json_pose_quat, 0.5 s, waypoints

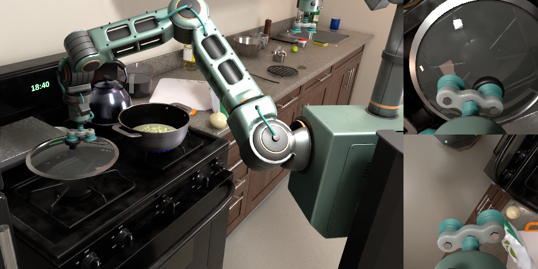R 458 25 442, 0 0 -100, 0 100 0, 40. L 317 675 172, 0 2 -100, 0 100 2, 0. Camera -635 544 675, 87 -18 -46, -17 -98 6
{"right": {"position": [0.458, 0.025, 0.442], "rotation": [0.001, 0.000, 1.000, 0.000], "gripper": 0.040}, "left": {"position": [0.317, 0.675, 0.172], "rotation": [0.001, 0.002, -1.000, -0.008], "gripper": 0.000}}

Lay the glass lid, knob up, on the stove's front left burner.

{"right": {"position": [0.458, 0.024, 0.442]}, "left": {"position": [0.314, 0.677, 0.102], "rotation": [0.002, 0.003, -1.000, 0.005]}}
